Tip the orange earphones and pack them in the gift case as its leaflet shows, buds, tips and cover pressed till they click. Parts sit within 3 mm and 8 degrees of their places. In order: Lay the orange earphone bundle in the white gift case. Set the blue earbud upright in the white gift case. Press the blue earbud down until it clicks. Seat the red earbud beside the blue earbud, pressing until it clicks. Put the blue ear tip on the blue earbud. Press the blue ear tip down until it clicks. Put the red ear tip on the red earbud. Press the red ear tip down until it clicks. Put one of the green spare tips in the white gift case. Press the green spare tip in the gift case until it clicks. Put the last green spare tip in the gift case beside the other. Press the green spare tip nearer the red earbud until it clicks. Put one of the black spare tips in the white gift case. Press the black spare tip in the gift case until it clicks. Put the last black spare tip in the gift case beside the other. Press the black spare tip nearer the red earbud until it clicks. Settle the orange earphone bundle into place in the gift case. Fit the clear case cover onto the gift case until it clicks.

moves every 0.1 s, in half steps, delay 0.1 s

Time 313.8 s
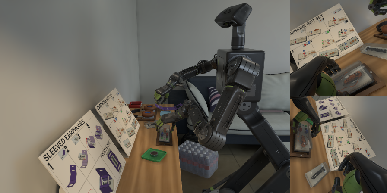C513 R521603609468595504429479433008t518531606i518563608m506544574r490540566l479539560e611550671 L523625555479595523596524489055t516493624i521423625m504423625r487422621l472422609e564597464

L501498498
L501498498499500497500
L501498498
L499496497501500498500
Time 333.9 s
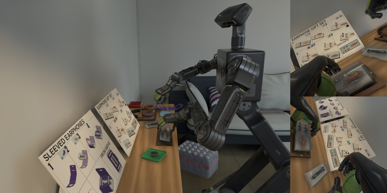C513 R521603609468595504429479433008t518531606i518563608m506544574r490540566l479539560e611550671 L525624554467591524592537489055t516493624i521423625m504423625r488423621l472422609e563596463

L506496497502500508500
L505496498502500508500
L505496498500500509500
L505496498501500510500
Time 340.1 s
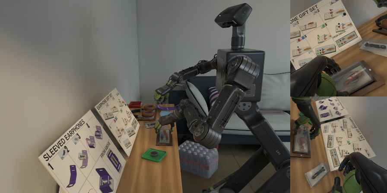C513 R521603609468595504429479433008t518531606i518563608m506544574r490540566l479539560e611550671 L523628555489597521598514488055t516493624i521423625m504423625r488423621l472423609e559594465

L501502498
hold
L501502498
hold
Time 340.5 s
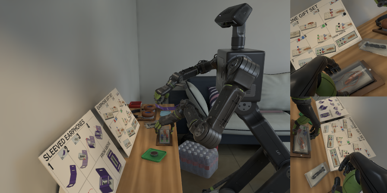C513 R521603609468595504429479433008t518531606i518563608m506544574r490540566l479539560e611550671 L523628555489597521598514488055t516493624i521423625m504423625r488423621l472423609e559594465

L502502496
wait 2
Lt499488500i500506500m500503500r500501500l500501500
Lt499500500i500501500m500501500r500501500l499500500
Lt500502500i500498500m500498500r500498500l500498500
Lt500504500i500496500m500496500r500496500l500496500
Lt500508500i500487500m500487500r500487500l500488500
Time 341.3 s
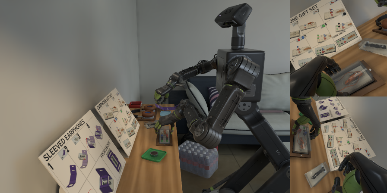C513 R521603609468595504429479433008t518531606i518563608m506544574r490540566l479539560e611550671 L523628555489597521598514488059t517495624i521421625m504421625r488422621l472422609e559595465

L501500498t499508500i500486500m500486500r500485500l501486499
Lt499502500
Li500497500l501496499
Lt499497500l500498499
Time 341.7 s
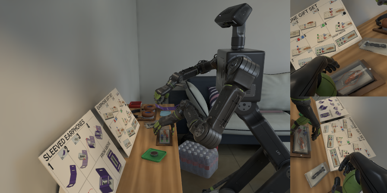C513 R521603609468595504429479433008t518531606i518563608m506544574r490540566l479539560e611550671 L523629555489597521598514488079t516501624i521407626m504407625r488406621l473407608e559595465

hold
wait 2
L503490499
L503478499
L501464498
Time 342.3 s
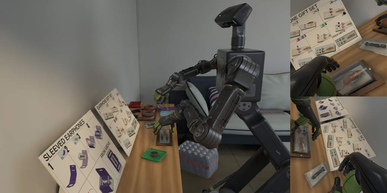C513 R521603609468595504429479433008t518531606i518563608m506544574r490540566l479539560e611550671 L523628555489597521598514488078t515500624i521407626m504407625r488406621l473408608e559594465

L501456498e482488504
L503446495e477486504
L501436489e478484502
L503436474498504504500e483480486
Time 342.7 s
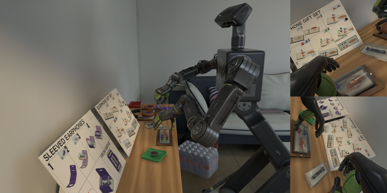C513 R521603609468595504429479433008t518531606i518563608m506544574r490540566l479539560e611550671 L523618554488597521598514488078t515500624i521407626m504407625r488406621l473408608e555592466

L505444450494510511500e489472453
L505454428490516518500e500466425
L507460417491518520500e509458409
L507464413491516520500e518450400
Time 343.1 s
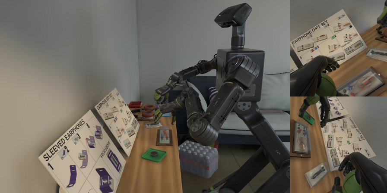C513 R521603609468595504429479433008t518531606i518563608m506544574r490540566l479539560e611550671 L523606543481597518595523479078t515500624i521407626m504407625r488406621l473408608e555584451

L507466413489516519500
L504474434491514516500
L501488469
hold
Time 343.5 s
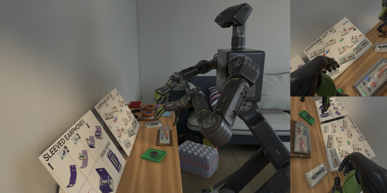C513 R521603608468595504429479433008t518531606i518563608m506544574r490540566l479539560e611550671 L524600527471594515589533467078t515500624i521407626m504407625r488406621l473408608e560575435

hold
hold
hold
hold
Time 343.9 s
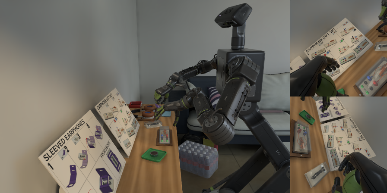C513 R521603609468595504429479433008t518531606i518563608m506544574r490540566l479539560e611550671 L523600527471595515589532467078t515500624i521407626m504407625r488406621l473408608e560575435

hold
hold
hold
hold
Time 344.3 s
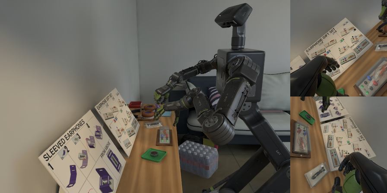C513 R521603609468595504429479433008t518531606i518563608m506544574r490540566l479539560e611550671 L523600527471595515589532467078t515500624i521407626m504407625r488406621l473408608e560575435

hold
hold
hold
hold
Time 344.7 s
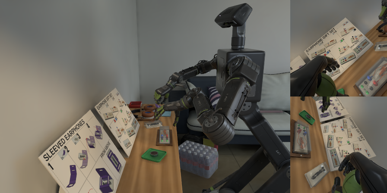C513 R521603609468595504429479433008t518531606i518563608m506544574r490540566l479539560e611550671 L523600527471595515589532468078t515500624i521407626m504407625r488406621l473408608e560575435

done
